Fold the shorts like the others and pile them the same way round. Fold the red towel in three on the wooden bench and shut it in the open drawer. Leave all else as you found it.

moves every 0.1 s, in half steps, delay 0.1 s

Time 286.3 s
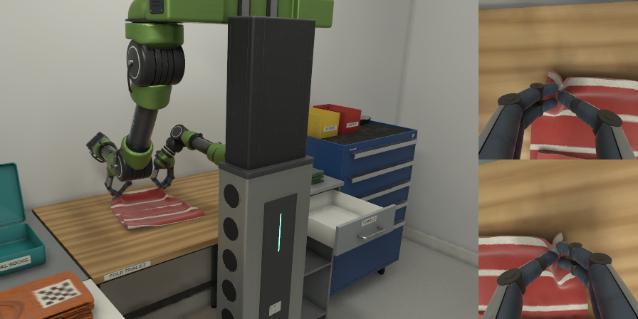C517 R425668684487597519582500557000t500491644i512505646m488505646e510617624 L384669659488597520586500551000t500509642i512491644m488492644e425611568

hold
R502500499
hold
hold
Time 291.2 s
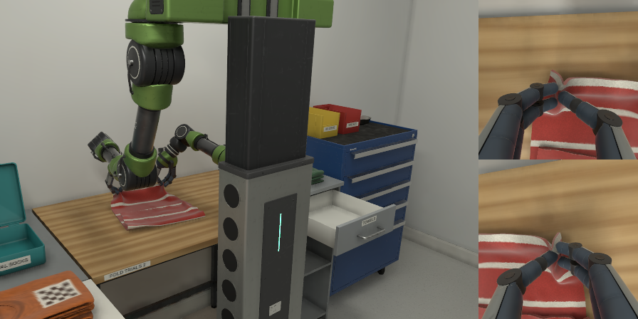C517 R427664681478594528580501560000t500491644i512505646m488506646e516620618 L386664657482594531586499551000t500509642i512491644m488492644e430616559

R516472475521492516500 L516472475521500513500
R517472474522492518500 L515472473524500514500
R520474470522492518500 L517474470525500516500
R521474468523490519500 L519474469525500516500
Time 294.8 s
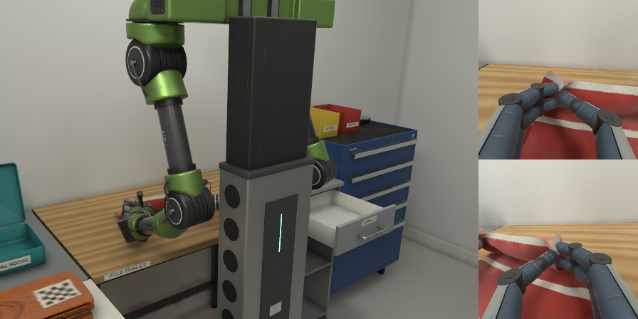C517 R452664640421510560561500580000t500491644i512505646m488506646e568614579 L411664615449510586586500551000t500508641i512492644m488493644e475616504

L501500502
hold
L500500500
hold
hold
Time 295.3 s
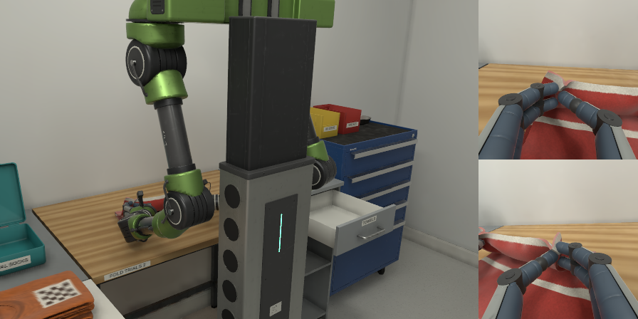C517 R452664640421510560561500580000t500491644i512505646m488506646e568614579 L411664615449510586586500551000t500508641i512492644m488493644e475616504

R504502495 L502502495501500502500
R507504492501498502500 L506504490
R510508485 L509506483503500501500
R512508481502496503500 L510506481503500501500
R514508480502496503500 L510508478504500502500
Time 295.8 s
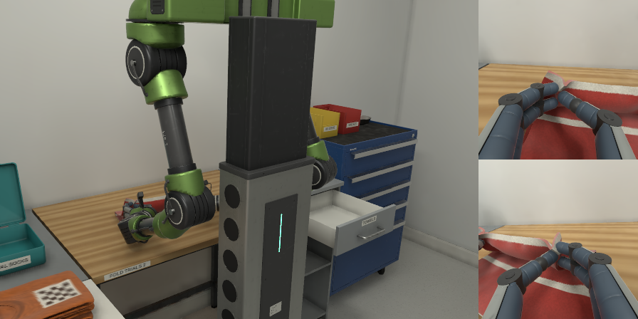C517 R453665638420510560560500580000t500491644i512505646m488506646e569614579 L412665614449509586586500551000t500508641i512492644m488493644e476616503

R514508480504496502500 L510508478
R513508483 L509508479
R510508485502498503500 L508508482503500501500
R507506489501498502500
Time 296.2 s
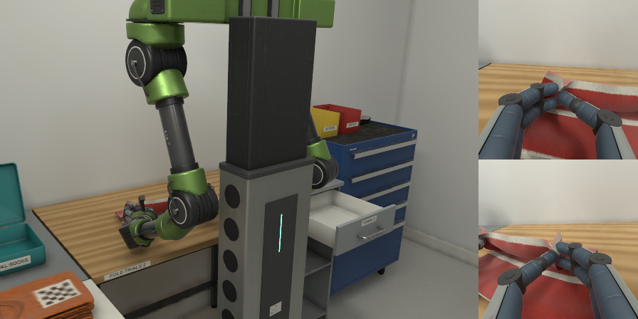C517 R455666635419508558559500581000t500491644i512505646m488506646e570613579 L413666610449508586586500551000t500508641i512492644m488493644e479615503

hold
hold
hold
hold
hold
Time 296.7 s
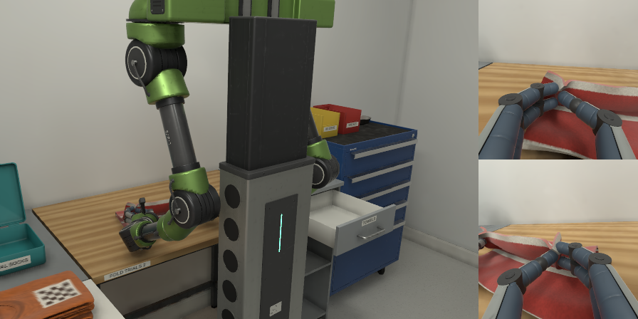C517 R456667634419507558558500582000t500491644i512505646m488506646e571613579 L414667609449507586586500551000t500508641i512492644m488493644e479615503

R502498496t500517491i500486493m500487494 L504500495500498500500t500488495i500510496m500508497
R504500491t500505497i500499497m500499498 L506500490t500500499i500499499m500498500
R506500487499500498500t500490501i500513500m500512501 L508498486497496499500t500513503i500488501m500486502
R510498485498498497500t500485502i500517501m500517501 L510498485495494498500t500518504i500484502m500483503
R513498486497498495500t500483502i500518501m500517501 L512498484493494495500t500517503i500485502m500485502
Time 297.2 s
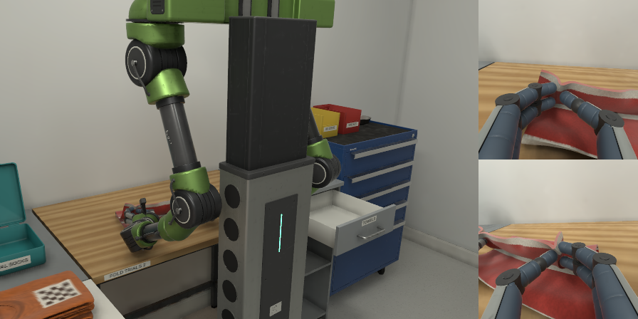C517 R457667633419508558558500582013t500484645i512514646m488515646e572612579 L415667607447508585585500553018t500518644i512483645m488483646e480614501

R514498485493496492500t500491501i500510500m500509500 L513500483492494493500t500508501m500492501
R513498483492496491500t500497500i500503500m500503500 L512498481490494494500
R513498483491496489500 L514500480490492494500i500499500
R513498483493496488500 L512498481489492493500
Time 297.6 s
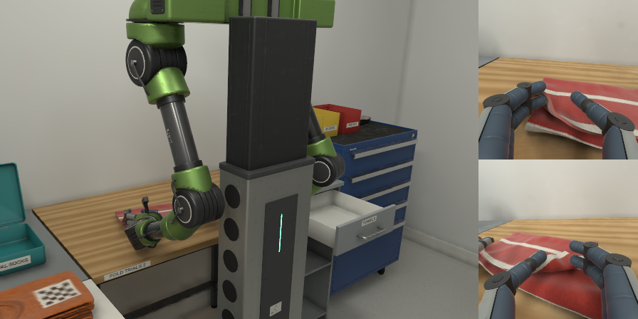C517 R459667630418514555556500583031t500475646i512523647m488523647e575610577 L417667605445514582583500556034t500526645i512475646m488475646e482612496

R515498482493496488500 L514498480488492491500
R515498482492496486500 L512498481488492491500
R514498480490496487500 L515498482485492490500
R512498481489494485500 L513498483485494490500
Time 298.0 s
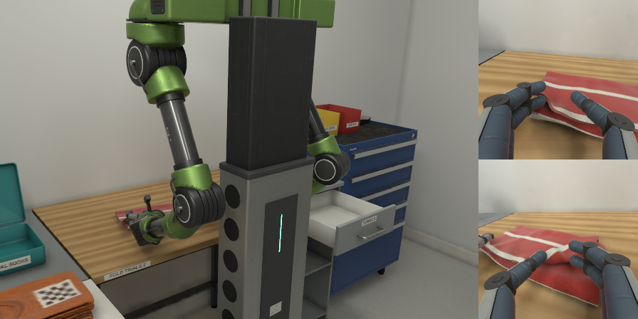C517 R462667627418523553554500584031t500476646i512523647m488523647e579608575 L419667601442523578580500559034t500526645i512475646m488475646e482609490

R513498483489494485500 L513496483485494490500
R513498486491494484500 L512496484487494489500
R513498486492496486500 L512496484488494491500
R511498487493496488500 L510498485488494491500
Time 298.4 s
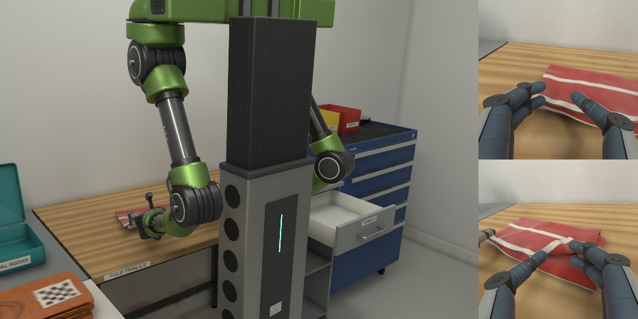C517 R464667624419532549551500586031t500476646i512523647m488523647e581606572 L421667599441532574578500562034t500526645i512475646m488475646e481606484

R510498490494498490500 L509498488490494494500
R508498493496498493500 L505498493493496495500
hold
hold
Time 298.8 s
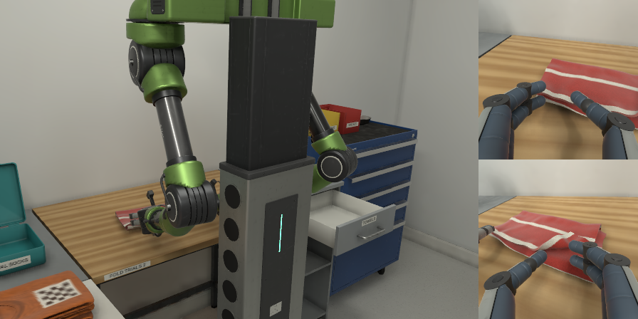C517 R465666623420537547550500586031t500476646i512523647m488523647e582604571 L422666597441538571577501564034t500526645i512475646m488475646e479604480

L500500500
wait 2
R498496501 L500496500
R498484501e501484502 L500484500e501484502
R498466501e501466502 L500466500e501466502
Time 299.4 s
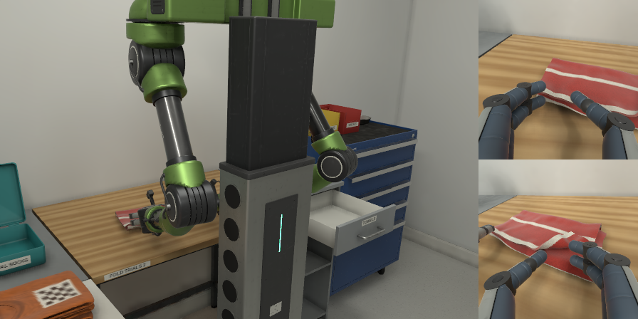C517 R465666623420537547550500586031t500476646i512523647m488523647e582604570 L422666597441538571577501564034t500526645i512475646m488475646e479604480

R500448500e503450501 L500448500e500450500
R500436500e504442500 L500436500e502442496
R500434500e503442498 L500434500e502442496
R500440500e502444499 L500440500e502444499
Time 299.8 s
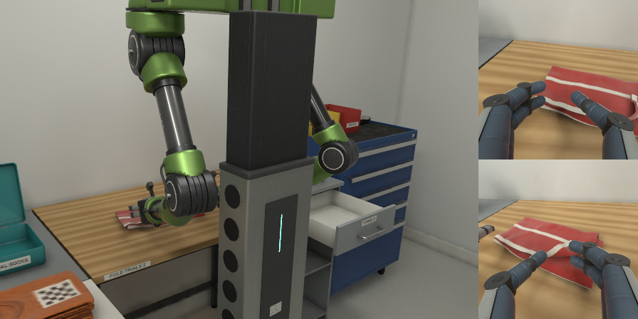C517 R465656623420537547550500586031t500476646i512523647m488523647e583595570 L422656597441538571577501564034t500526645i512475646m488475646e479595479

R500446500e500446500 L498446501e501446502
R500446500e500446500 L498446501e501446502
R498448501e500446500 L498448501e499446503
R498456501e497448502 L500456500e498448504
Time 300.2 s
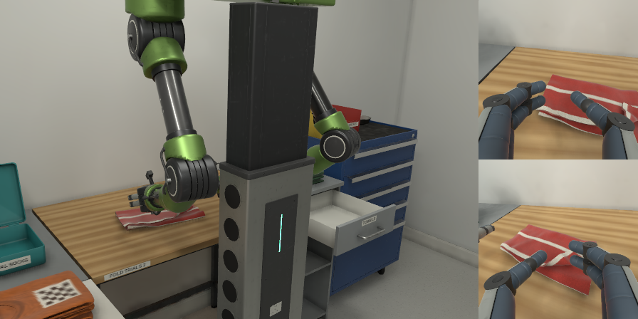C517 R465647623420537547550500586031t500476646i512523647m488523647e583586570 L422647597441538571577501564034t500526645i512475646m488475646e479586479

R500472500e495462503 L500472500e498464504
hold
hold
R498498501
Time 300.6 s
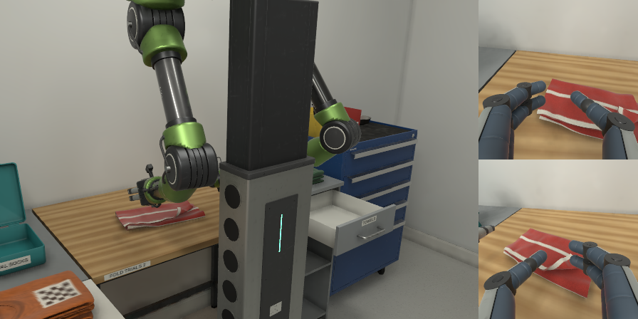C517 R465644623420537547550500586031t500476646i512523647m488523647e582582571 L422644597441538571577501564034t500526645i512475646m488475646e479582480

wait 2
R496500505494502494500t500503500i500496500m500497500 L500498509497502495500t500498500i500503500m500503500
R491498508491506489500t500505500i500495500m500495500 L500500516493506488500t500496500i500504500m500505500
R485498511487508485500t500505500i500494500m500495500 L500500521489508481500i500504500
R485500513486510483500t500505500i500494500m500495500 L499502523485508478500t500496500i500504500m500505500
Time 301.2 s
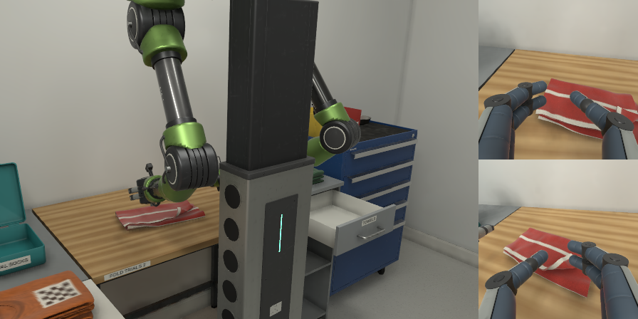C517 R464644623422541547552500586024t500479646i512519647m488520647e583582573 L423644598443541571578499563029t500524645i512477646m488478647e480583482

R483500514485510481500t500505500i500494500m500495500 L500502525484510477500t500496500i500504500m500505500
R483502514484512479500t500505500i500494500m500495500 L500504528482510476500t500496500i500504500m500505500
R481502515483512478500t500505500i500494500m500495500 L499506531481510474500t500496500i500504500m500505500
R482502517483512478500t500505500i500494500m500495500 L500506532481510474500t500496500i500504500m500505500
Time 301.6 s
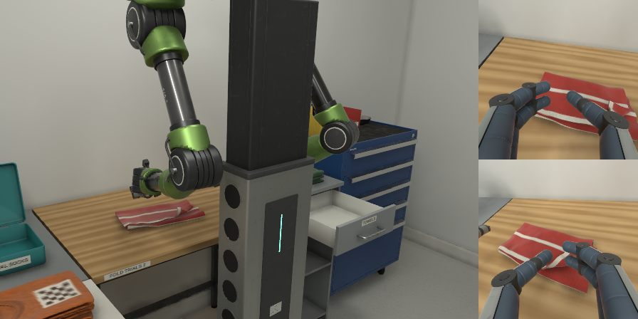C517 R462645625428552547556502583014t500484646i512514647m488515647e583584576 L423645602452552570580494559020t500520645i512481646m488483647e481585486

R480504518482512476500t500505500i500494500m500495500 L499508535481512471500t500496500i500504500m500505500
R480506518481514474500t500505500i500494500m500495500 L499510535480512470500t500496500i500504500m500505500
R480508521481514474500t500505500m500495500 L499510539479512468500t500496500i500504500m500505500
R480510521478514473500t500505500m500495500 L500512541478512469500t500496500i500504500m500505500
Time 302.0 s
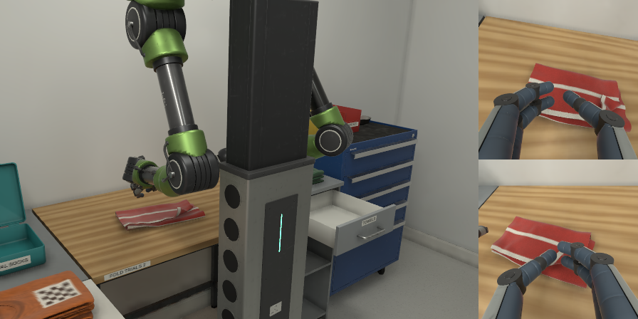C517 R459646628441567545562502578000t500491646i512506647m488509647e577588581 L423646608467567566583487555009t500514645i512486646m488489647e477591496

R481510523478516473500t500503499i500496499m500497499 L500512544478514469500t500496500i500504500m500505500
R479510524478516473500t500510495i500491496m500492496 L500514544478514469500t500496500i500504500m500505500
R479510524477516472500t500515491i500487493m500488494 L499514547479514468500t500496500i500504500m500503500
R478512526474516474500t500518490i500485492m500486493 L501516550479514468500t500496501i500504501
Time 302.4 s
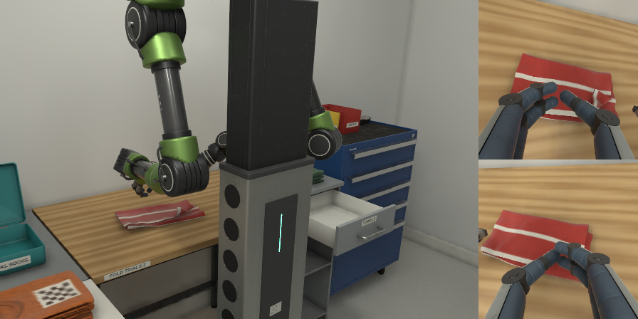C517 R456648631455580541569501573000t500496644i512503646m488504645e569593585 L424649615485579559583478551000t500509645i512491646m488495647e468596507

R478514526472516475500t500511495i500491496m500492497 L501518555481514467500t500496500i500504500
R477516529470518476500t500504499i500496498m500498499 L503520558481514467500t500496498i500504498m500504498
R478518531471518477500t500499501i500501500m500501501 L502522561481512467500t500488493i500510495m500510495
R480518530471518477500t500499500 L503524563482512469500t500481489i500515493m500516492
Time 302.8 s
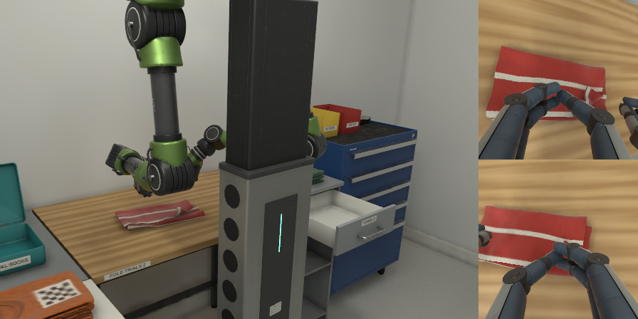C517 R452651636471591531575502566000t500497644i512502646m488503645e556597590 L424652624504586551582468547000t500505645i512495646m488496646e458600521

R482520529471516477500 L502526561482512469500t500487494i500510496m500511495
R483522526472516479500 L503528558483512470500t500495498i500504499m500505498
R483524523474516478500 L504530551483512470500t500501501i500499500m500501500
R486526520475514480500 L502530545484512472500t500501500i500499500m500501500
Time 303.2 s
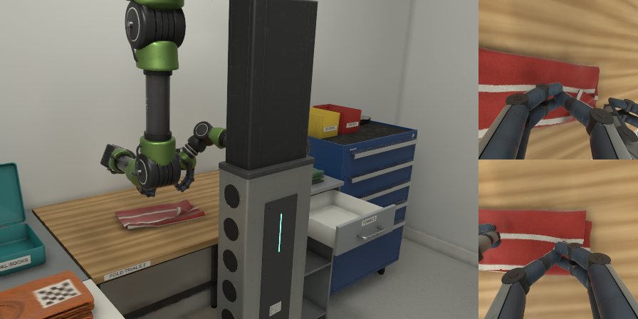C517 R450655640485597518581502558000t500495644i512504646m488504646e544600595 L425657633523588541579458545000t500503644i512497646m488498646e447600535

R488528516476514482500 L504532535487512473500i500499500m500500499
R491530512479512484500i500499500 L502534529489510476500m500501499
R493536508484508488500 L503538521490508483500
R496540505489504493500 L503542517492506486500
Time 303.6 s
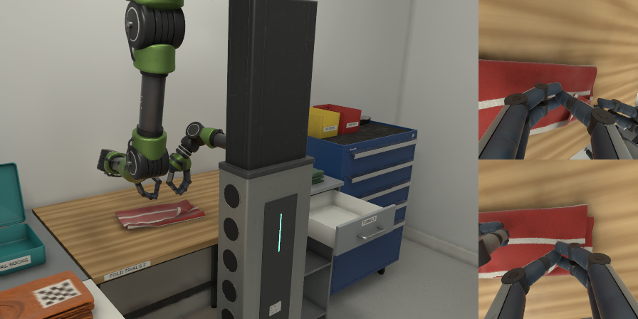C517 R448660643496600506586500552000t500495644i512504646m488504646e536601601 L425663639538586533575450544000t500505644i512496646m488497646e438598547

R497546502490500494500t500501500 L504546511494506490500i500501500
R498544501i500498499 L503546510495506491500
R498532501496500498500 L503532505
R500518500
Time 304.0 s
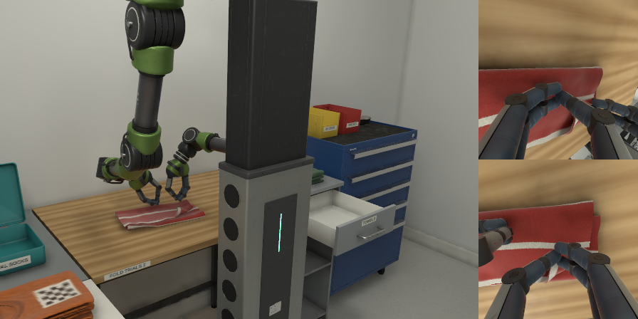C517 R447667643500600500586500551000t500495644i512503646m488504646e533601603 L426670642545585528573447543000t500505644i512496646m488497646e433595555

L502504499
hold
hold
hold
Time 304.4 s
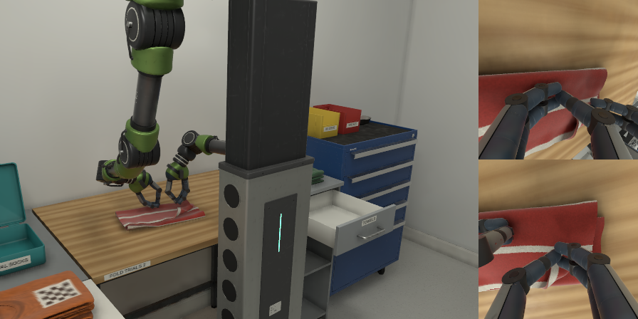C517 R447668643500600500586500551000t500495644i512503646m488504646e532601603 L426672642545585527573447543000t500505644i512496646m488497646e432595556

hold
R502504496 L502502499
R504510495 L502506499
R506516494 L502508499499500498500
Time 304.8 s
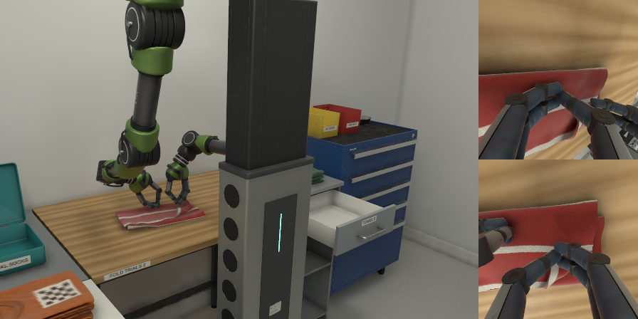C517 R447669643500600500586500551000t500495644i512503646m488504646e532601603 L426672642545585527573447543000t500505644i512496646m488497646e432595556

R508518493 L502508499t500495498i500503498m500507498
R508518493 L502508499t500488494i500509495m500513495
R506516494 L502508499t500480489i500515492m500519491
R504512495 Lt500481489
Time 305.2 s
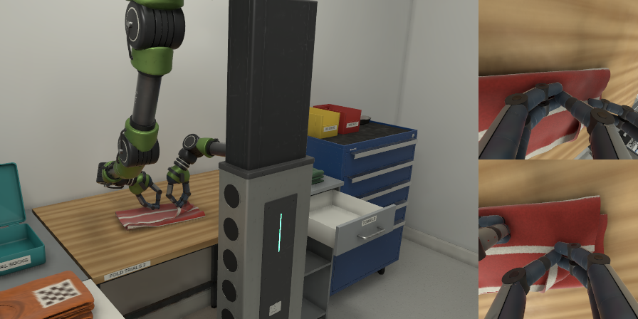C517 R448672642500600500586500551000t500495644i512503646m488504646e533601603 L426674642546585527573447543000t500502643i512498645m488499646e431594557

Rt500505498i500494498m500497498 L503502498
Rt500513493i500487494m500490495
Rt500520488i500482491m500484492
hold
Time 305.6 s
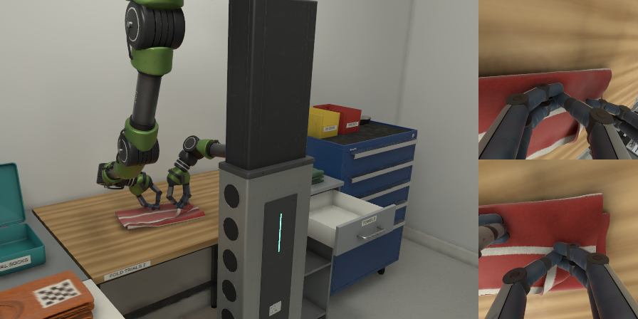C517 R448673642500600500586500551000t500498643i512501646m488502645e533601603 L426674642546585527573447543000t500502643i512498644m488500646e431594557

hold
Rm500487493 Lt500484490
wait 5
L503500498
L504502500
L504504500
hold
L503502501
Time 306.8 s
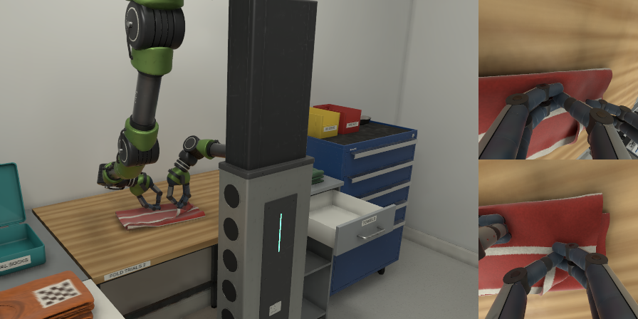C517 R448673642500600500586500551000t500499643i512500645m488502645e533601603 L427675642546585527573447543000t500501643i512498644m488500646e431594558

hold
hold
L503502498
hold
hold
L502500499
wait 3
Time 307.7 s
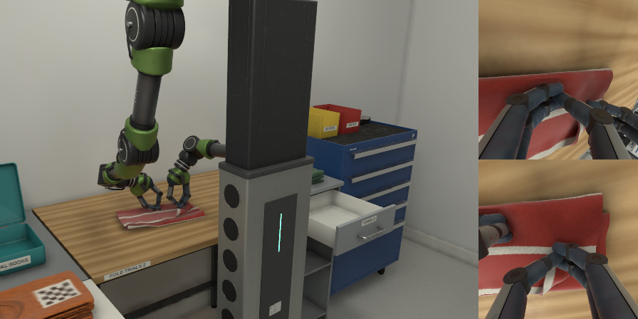C517 R448673642500600500586500551000t500499643i512500645m488502645e533601603 L427675642546585527573447543000t500501643i512498644m488500646e431594558

hold
R502500499 L504502500
hold
R502502499
L502500499
hold
L502502499
hold
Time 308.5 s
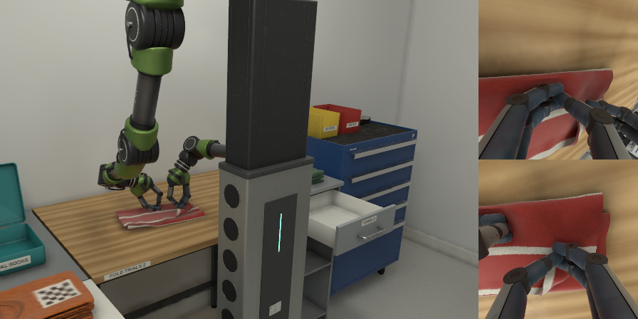C517 R448673642500600500586500551000t500499643i512500645m488502645e533601603 L427676642546585527573447543000t500501643i512498644m488500646e431594558

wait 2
R505500497
R510500494
R517500490 L504502500
R521502488
R524502489
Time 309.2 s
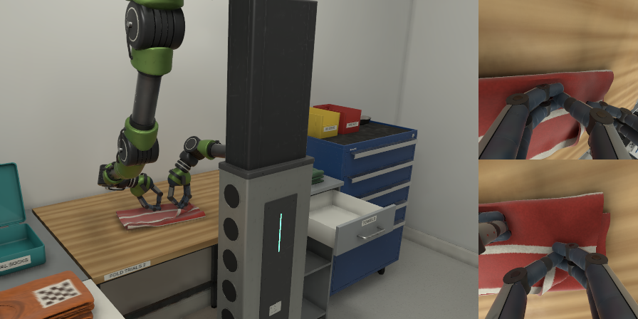C517 R450674641500600500586500551000t500499643i512500645m488502645e535601601 L427676642546585527573447543000t500501643i512499644m488501646e431594558

R524502489 L502500499
R524500489
R524502489 L502502499
R523502487
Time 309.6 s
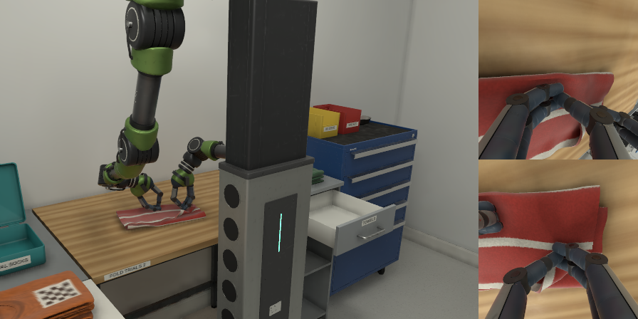C517 R453674640500600500586500551000t500499643i512500645m488501645e538600599 L427676642546585527573447543000t500501643i512499644m488501645e431594558

R523502487
R523502487
R525500488
R524500489
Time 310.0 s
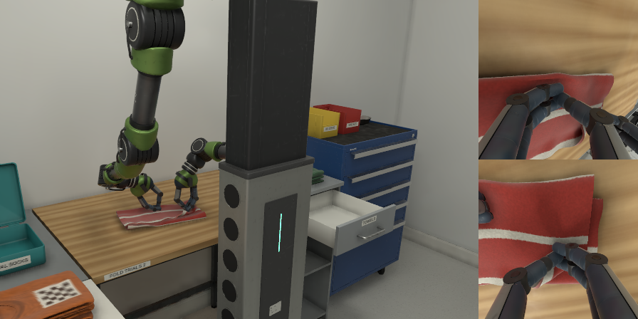C517 R456674638500600500586500551000t500499643i512500645m488501645e540600597 L427676642546585527573447543000t500502643i512499644m488501645e431594558

R524500489
R520502491 L504502500
hold
R507500496
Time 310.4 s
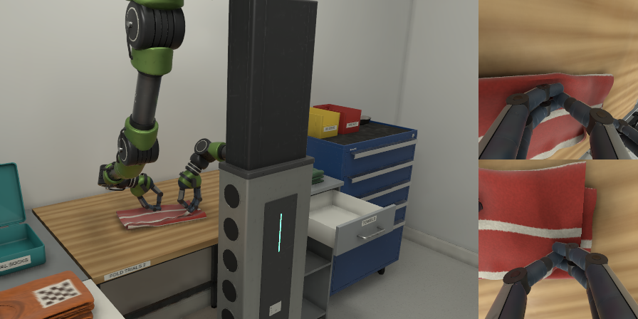C517 R460674636500600500586500551000t500499643i512500645m488501645e544600595 L427676642546585527573447543000t500502643i512499644m488501645e431594558

L502502499
hold
hold
R509502495
R516502491
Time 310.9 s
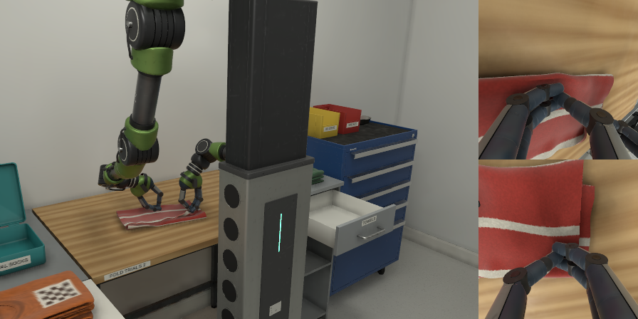C517 R461674636500600500586500551000t500499643i512500645m488501645e544600595 L427676642546585527573447543000t500502643i512499644m488501645e431594559

R521502488
R524500486
R526500485
R530502483
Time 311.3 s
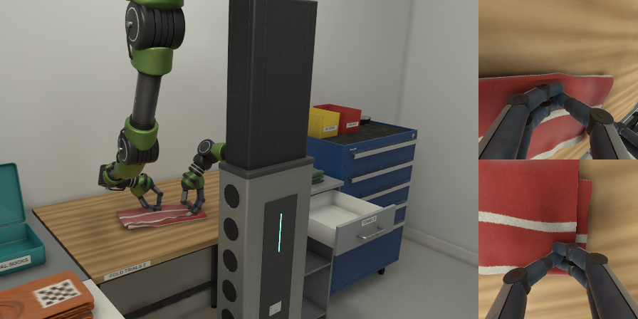C517 R464674634500600500586500551000t500499643i512500645m488501645e547599592 L427676642546585527573447543000t500502643i512499644m488501645e431594559

R531502482
R531500482
R536500482
R538500481
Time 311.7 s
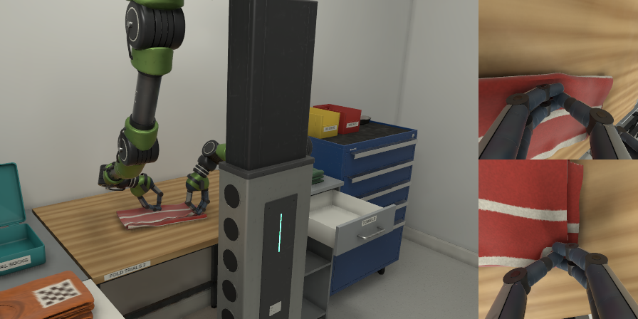C517 R469675632500600500586500551000t500499643i512500645m488501645e551598589 L427676642546585527573447543000t500502643i512499644m488501645e431594559

R536500482
R531496482
R523486484
R515474487
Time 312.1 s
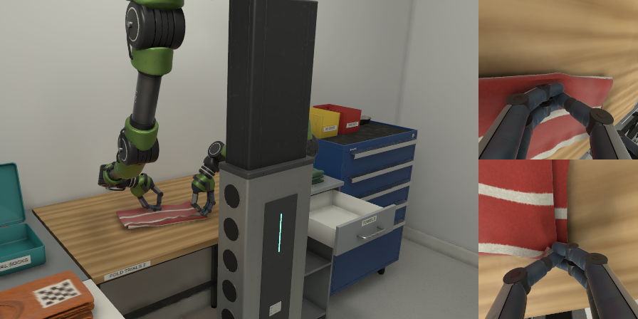C517 R474674629500600500586500551000t500499643i512500645m488501645e555597585 L427676642546585527573447543000t500502643i512499644m488501645e431594559

R508466491
R503462494
R497464495
R493468495
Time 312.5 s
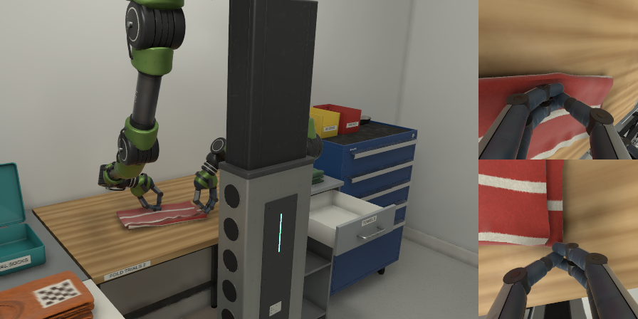C517 R475669628500600500586500551000t500499643i512500645m488501645e557596584 L427676642546585527573447543000t500502643i512499644m488501645e431593559

R486472496t500516490i500487492
R482476496
R476478498i500486492
R471482498t500511494i500490495m500491496
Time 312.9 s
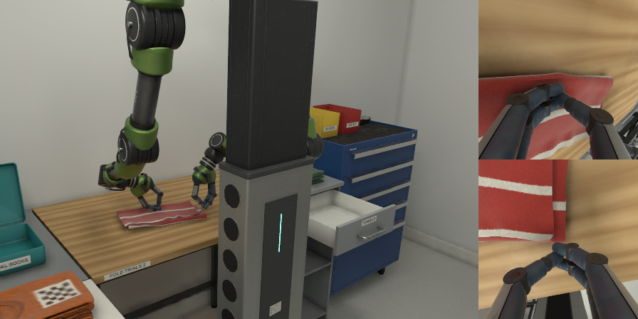C517 R473665627500600500586500551000t500499642i512501645m488501645e557597585 L427676642546585527573447543000t500502643i512499644m488501645e431593559

R467484498t500505497i500495497m500497498
R467486498t500499501i500501500m500502501
R467490498t500497501i500502500m500503501
R468492500i500501500
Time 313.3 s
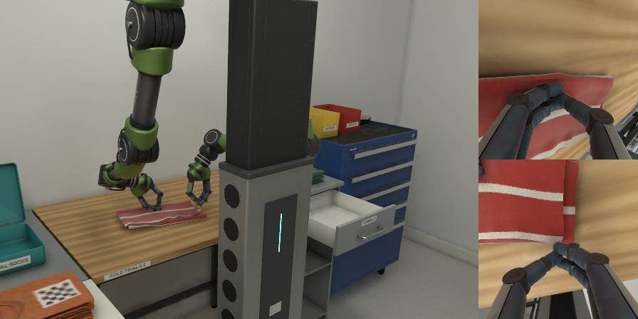C517 R468662627500600500586500551000t500497643i512503646m488503646e554598589 L427676642546585527573447543000t500502643i512499644m488501645e431594559

R477494499
hold
R496498500498500501500
hold
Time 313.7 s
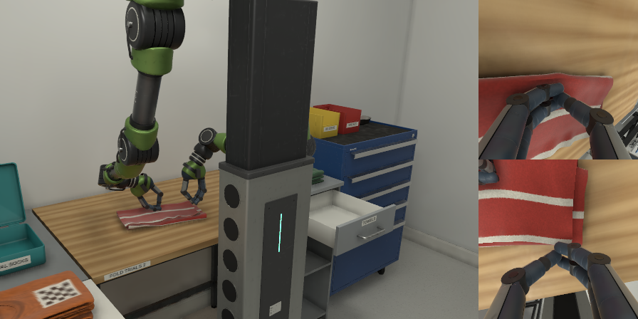C517 R464661627500600500586500551000t500496643i512503646m488504646e552598591 L427676642546585527573447543000t500502643i512499644m488501645e431594559

hold
hold
R502494499 L503498498
R502482499e500484500 L503486498e501484502
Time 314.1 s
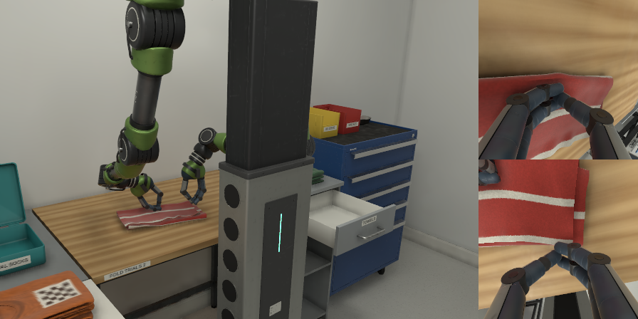C517 R464661627500600499586500551000t500496643i512503646m488504646e552598591 L427676642546585527573447543000t500502643i512499644m488501645e431594558

R502464499e500466500 L503468498e501466502
R502446499e500450500 L503448501e502452499
R502436499m500499500e500446500 L502436499e504448495
R501436497t500499500m500499500e500446500 L502434499e504448495
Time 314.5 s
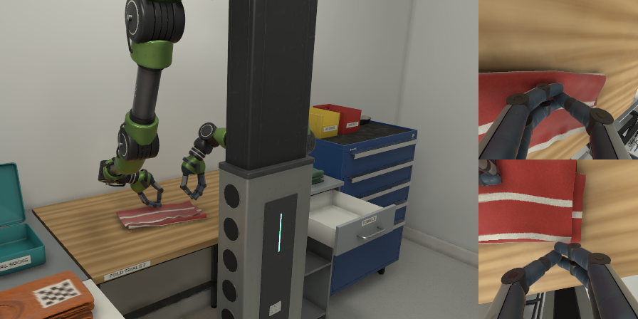C517 R464654627500600499586500551000t500496643i512503646m488504646e552592590 L428669642546585527573447543000t500502643i512499644m488501646e431588558

R501440497e498446501 L501440497e501446497
R501446497e498446501 L500444500e498444501
R502446499e498446501 L500446500t500485491i500512494m500512492e499444503
R502452499e498446501 L500450500e496444505
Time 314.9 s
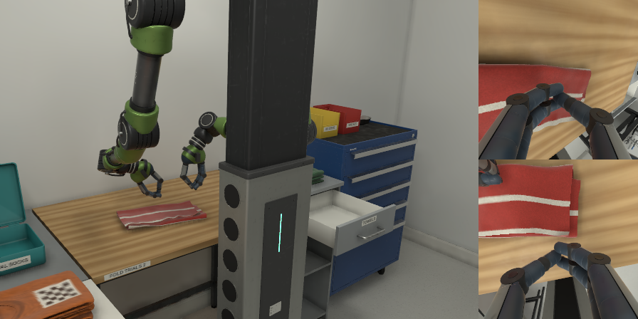C517 R464645627500600499586500551000t500495643i512503646m488504646e552583590 L428660642546585527573447543000t500502643i512499644m488500646e432579558

R502464499e498452501 L502464499t500486492i500510495m500511493e494446510
Lt500492496i500506497m500506496
Lt500499499i500501500m500502499
Lt500504501i500497501m500498500
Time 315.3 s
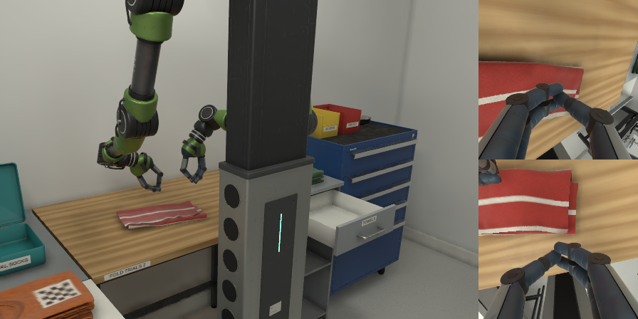C517 R464641627500600499586500551000t500495643i512503646m488504646e552577590 L428655642546585527573447543000t500502643i512497645m488498646e431572559

hold
Lm500499500
hold
R502500499500498500500t500499500i500501500m500501500 L501498497t500502501i500498501m500499501
R502502499503494501500t500490502i500510502m500509501 L498498492501506506500t500510502i500490502m500490502
R503504501503488501500t500475503i500525503m500523502 L492498486501514511500t500525503i500476503m500475503
